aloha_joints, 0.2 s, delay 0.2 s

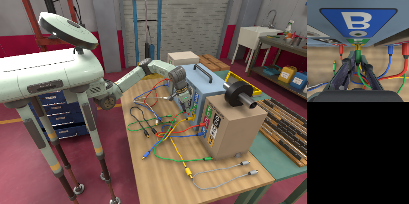R joints -14 109 71 107 85 99 100, 620 -320 967, 32 -9 -94, -26 -97 0, 15. Torso joints 564. Base. Camera 63 -882 1549, 41 71 -57, 86 -50 0
[-0.250, 1.904, 1.233, 1.868, 1.489, 1.728, 1.749, 0.12, 0.564, 0.000, 0.000, 0.000]

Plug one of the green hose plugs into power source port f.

[-0.236, 1.898, 1.259, 1.801, 1.524, 1.706, 1.807, 0.00, 0.564, 0.000, 0.000, 0.000]
